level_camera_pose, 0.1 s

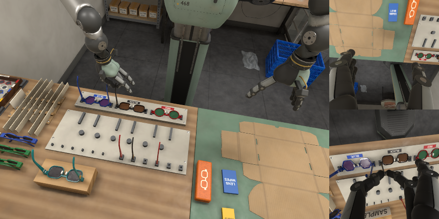R -171 666 641, 15 99 7, 97 -13 -19, 2, tips 0 -8 143, 23 78 145, 0 12 146, -23 77 145. L 399 488 449, 0 100 0, -99 0 16, 126, tips 0 76 145, 23 -74 147, 0 -74 147, -23 -74 147. Base. Camera 815, 6 79 61, 100 -8 0
R457667410515599507597487481002t500500500i500500500m500500500r500500500 L600622362500600500401500516126t500500500i500500500m500500500r500500500 B500500500

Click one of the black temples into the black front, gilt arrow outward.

R457667410515599507597487481010t500493500i500511494m500504500r500511495
